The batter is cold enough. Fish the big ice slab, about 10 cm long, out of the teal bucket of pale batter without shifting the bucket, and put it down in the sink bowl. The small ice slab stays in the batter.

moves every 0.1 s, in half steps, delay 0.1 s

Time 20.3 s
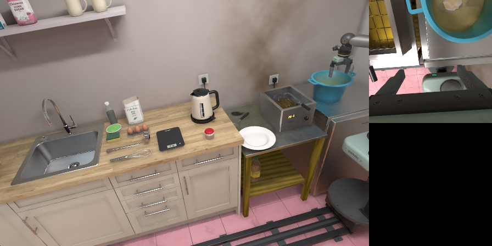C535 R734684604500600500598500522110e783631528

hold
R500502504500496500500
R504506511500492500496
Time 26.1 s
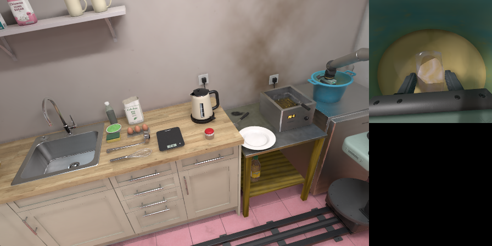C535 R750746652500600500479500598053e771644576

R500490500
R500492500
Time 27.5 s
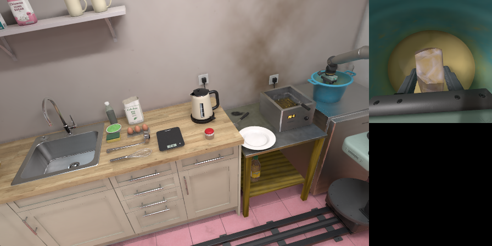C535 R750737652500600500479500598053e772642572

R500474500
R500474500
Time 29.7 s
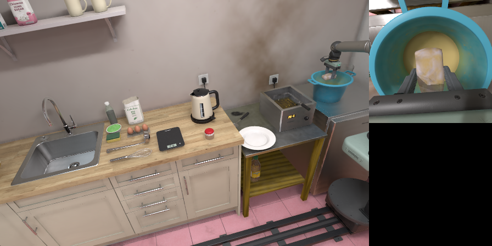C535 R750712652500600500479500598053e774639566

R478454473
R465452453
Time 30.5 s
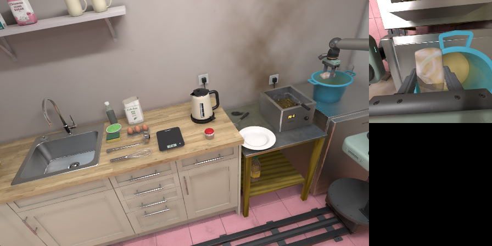C535 R730698626500600500479500598053e774633546

R437488417
R437490417
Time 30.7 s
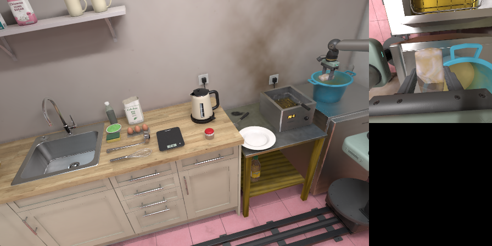C535 R723696617500600500479500598053e775632542

R437490417500500500500
R438488419
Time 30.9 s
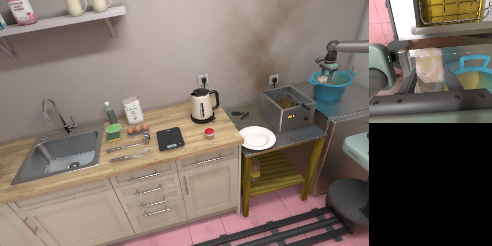C535 R716695608500600500479500598053e775632539

R441488426
R448492434
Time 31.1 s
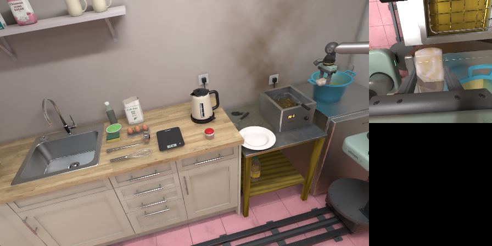C535 R709694599500600500479500598053e775632537

R461494449
R475494465
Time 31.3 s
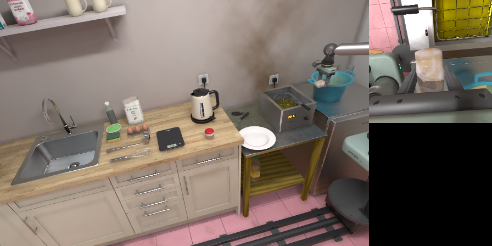C535 R704693592500600500479500598053e775632536

R488496485
R496500496
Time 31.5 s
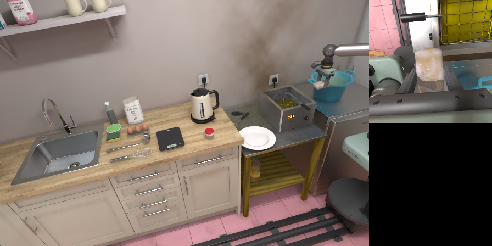C535 R702693589500600500479500598053e775632536

hold
hold
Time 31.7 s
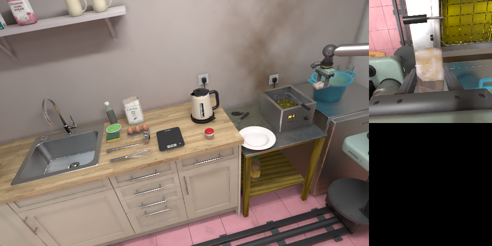C535 R701693588500600500479500598053e775632536

hold
hold
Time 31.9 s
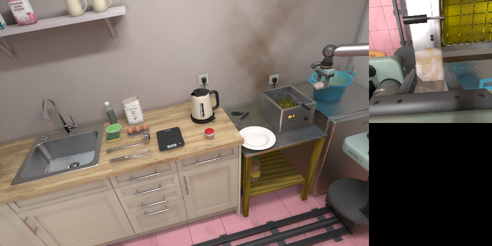C535 R701693588500600500479500598053e775632536

hold
B500504500
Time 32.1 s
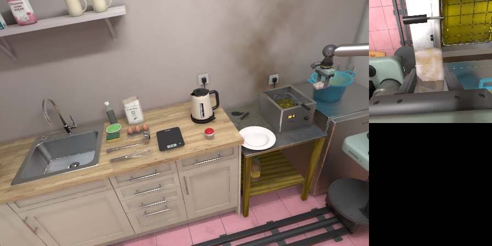C535 R701693588500600500479500598053e775632536

B500509500
B500514500
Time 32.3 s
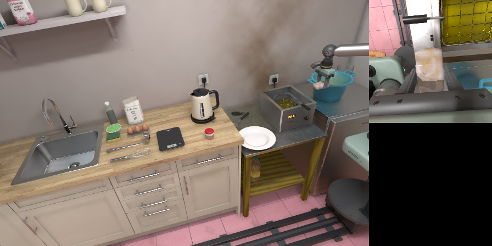C535 R700693588500600500479500598053e773632535

R500498500 B500519500
B500525500
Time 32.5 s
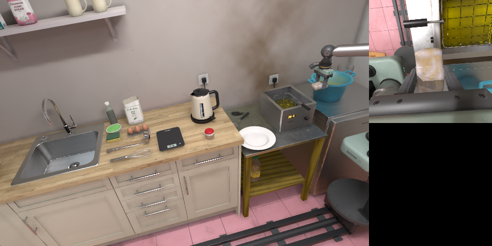C535 R697693587500600500479500598053e769632534

B500530499
B500535499
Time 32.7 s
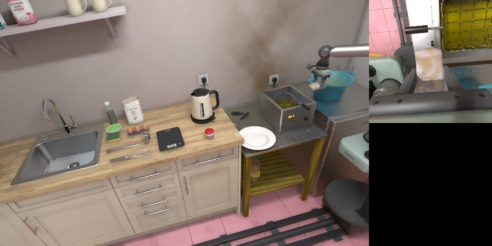C535 R691693586500600500479500598053e763632533

B501539500
B501544500
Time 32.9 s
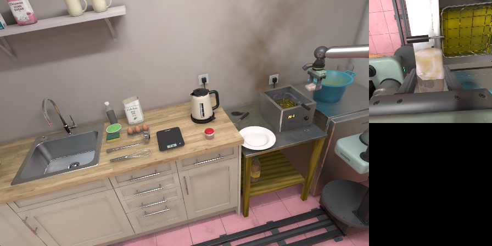C535 R683693585500600500479500598053e754632531

B500548500
B500552499
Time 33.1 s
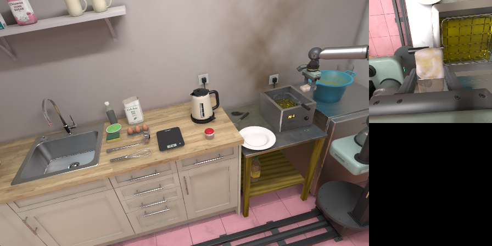C535 R673693583500600500479500598053e744632529

B500555499
B500558499
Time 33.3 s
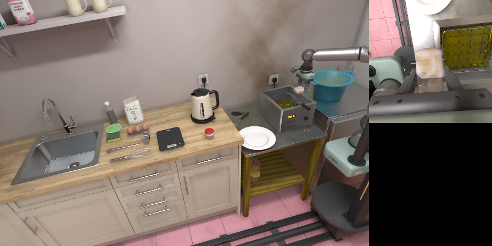C535 R662693580500600500479500598053e732632526

B500561500
B500564500
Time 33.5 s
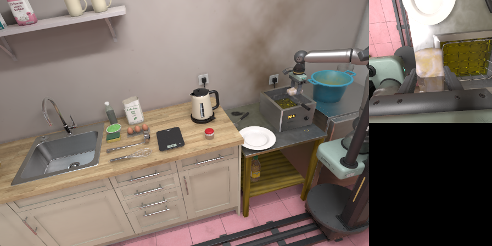C535 R649693577500600500479500598053e719632523

B500567499
B500569499
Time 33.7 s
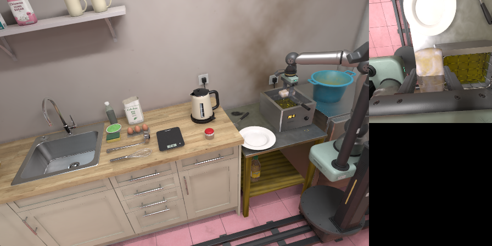C535 R634693574500600500479500598053e704632520

B500570499
B500571500
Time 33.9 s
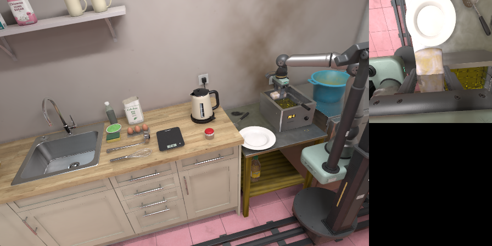C535 R619693571500600500479500598053e689632517

B500572500
B500572499
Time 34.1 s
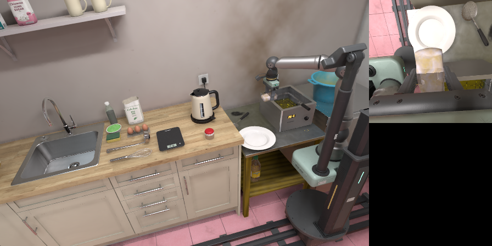C535 R604693568500600500479500598053e673632513

B500572499
B500572499
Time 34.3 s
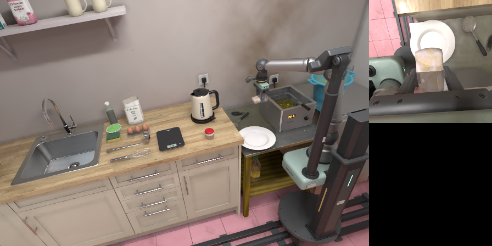C535 R588693564500600500479500598053e657632510

B500571499
B500569499
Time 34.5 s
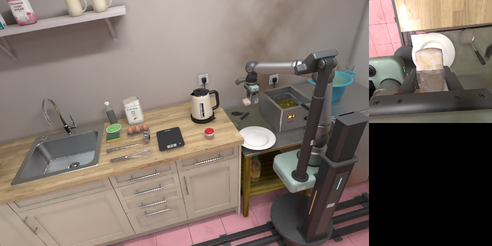C535 R572693561500600500480500598053e641632507

B499568500
B499566500
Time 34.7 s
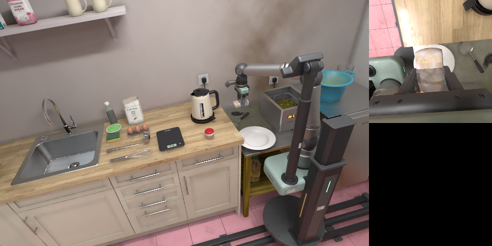C535 R557693558500600500480500598053e626632503

B500563499
B500560499
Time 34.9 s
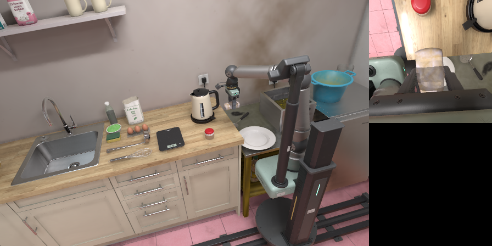C535 R543693555500600500480500598053e612632500

B500558500
B500555500
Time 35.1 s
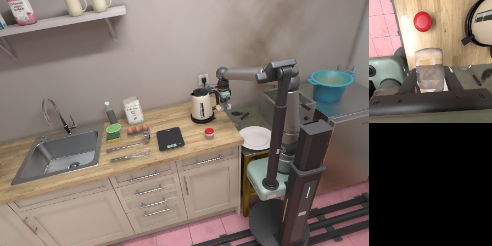C535 R530693552500600500480500598053e600632498

B500551499
B499546499
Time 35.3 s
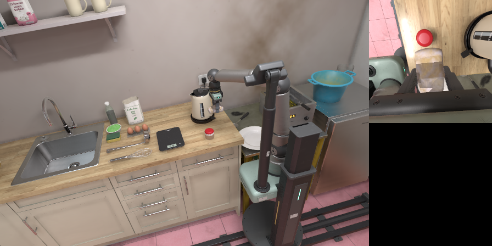C535 R518693549500600500480500598053e588632495

B499542500
B500538500
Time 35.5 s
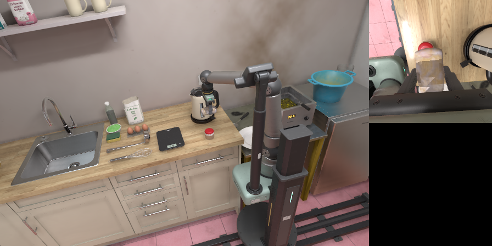C535 R508693547500600500480500598053e579632493

B500533499
B500528499
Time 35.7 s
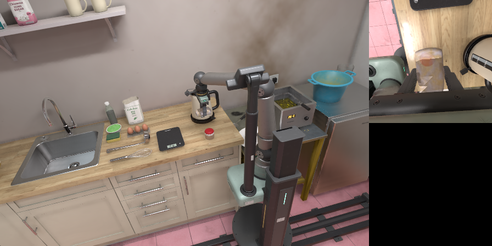C535 R500693546500600500480500598053e571632491

B500523500
B500518500
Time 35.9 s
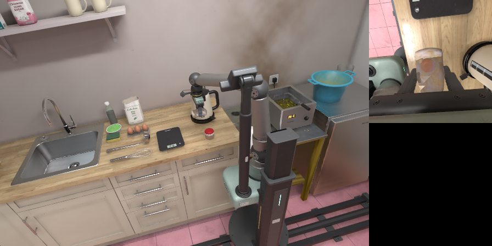C535 R494693545500600500480500598053e566632490

B500512500
B500507500
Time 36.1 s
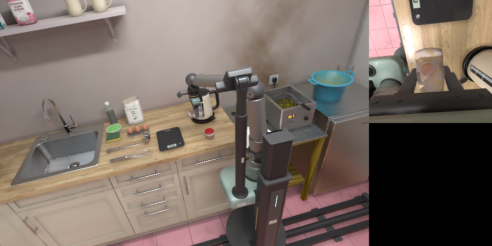C535 R491693544500600500480500598053e563632490

B500503500
B500504500
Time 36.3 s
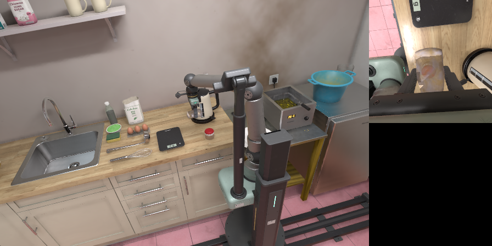C535 R490693543500600500480500598053e562632489

B500509500
B499515500
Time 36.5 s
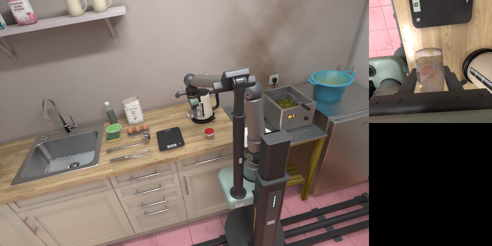C535 R489693543500600500480500598053e561632489

B499520500
B500526500
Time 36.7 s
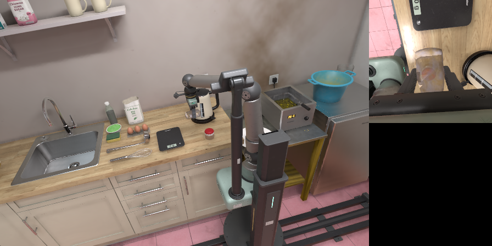C535 R485693542500600500480500598053e557632488

B500531499
B500536499
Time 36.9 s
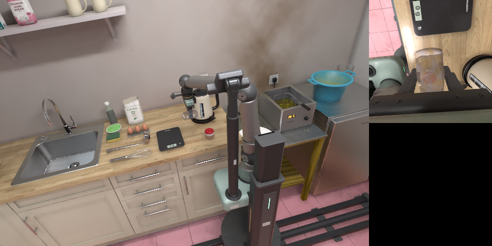C535 R479693541500600500480500598053e550632487

B500540499
B499544500
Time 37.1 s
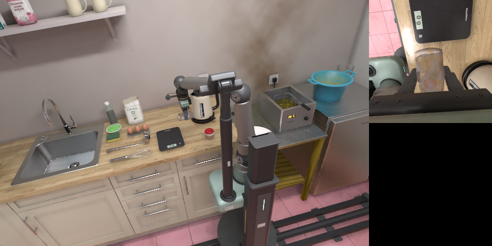C535 R471693540500600500480500598053e541632485

B499549500
B500553499
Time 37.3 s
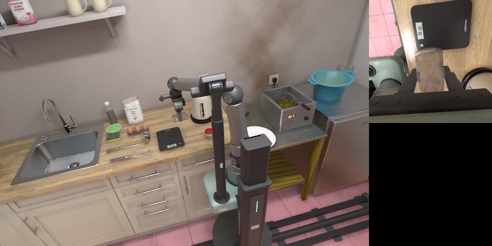C535 R461693537500600500480500598053e531632482

B499557499
B499560499
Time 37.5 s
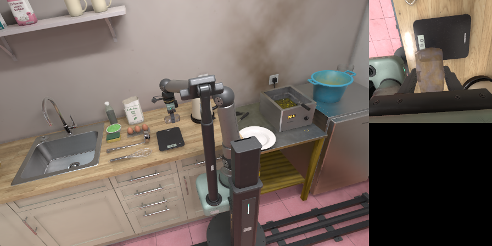C535 R449693535500600500480500598053e518632480

B500562499
B499565499
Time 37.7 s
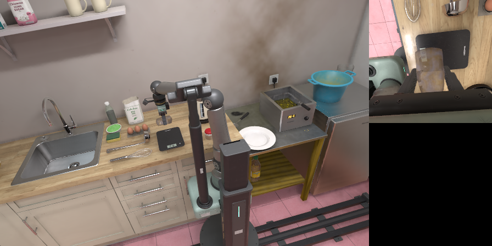C535 R436693532500600500481500598053e505632477

B498567499
B499569499
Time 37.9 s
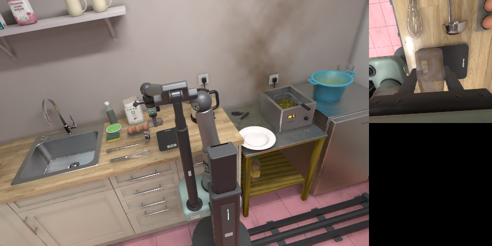C535 R422693529500600500481500598053e490632474

B499570499
B499571499
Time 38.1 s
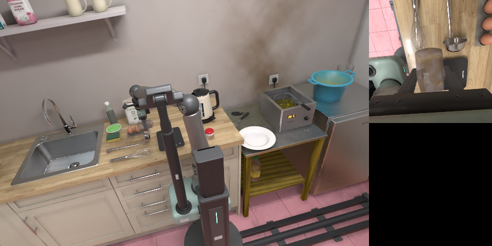C535 R406693526500600500481500598053e475632470

B499572499
B498572499
